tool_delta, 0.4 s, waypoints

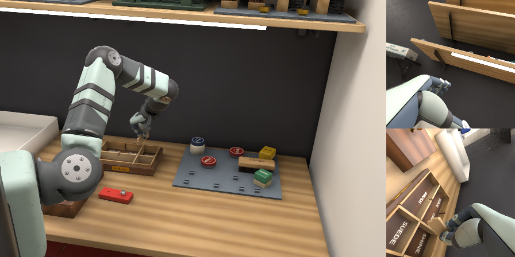R -156 585 1145, 15 95 28, -88 0 47, 1, tips 12 31 105, 19 43 106, 5 46 105, -9 36 47. L -752 309 936, 81 14 57, 47 41 -78, 81, tips 13 10 103, 18 -89 104, 3 -89 105, -11 -90 102. Base. Camera 1496, 2 43 90, 100 -4 0

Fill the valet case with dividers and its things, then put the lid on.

R514587521488500467499t504514495i500496497m500496498r500500500 L499500499500500500500 B500500500
